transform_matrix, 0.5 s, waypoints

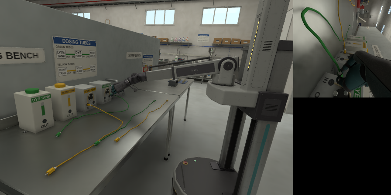R 859 -61 93, 75 -23 -62, 29 96 0, 0, tips 15 38 122, 17 61 122, 7 32 70, -8 28 63, -17 31 55. Base. Camera 463 1175 443, 9 -96 -27, -99 -11 6
matrix: -0.590 0.286 0.755 0.859 0.176 0.958 -0.226 -0.061 -0.788 -0.001 -0.616 0.093; gripper: 0.000; thumb: 0.015 0.038 0.122; index: 0.017 0.061 0.122; middle: 0.007 0.032 0.070; ring: -0.008 0.028 0.063; little: -0.017 0.031 0.055
base: 0.000 0.000 0.000

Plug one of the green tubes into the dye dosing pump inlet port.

matrix: -0.590 0.284 0.756 0.861 0.177 0.959 -0.222 -0.059 -0.788 0.002 -0.615 0.093; thumb: 0.020 0.054 0.115; index: 0.019 0.046 0.118; ring: -0.008 0.029 0.062; little: -0.016 0.031 0.056
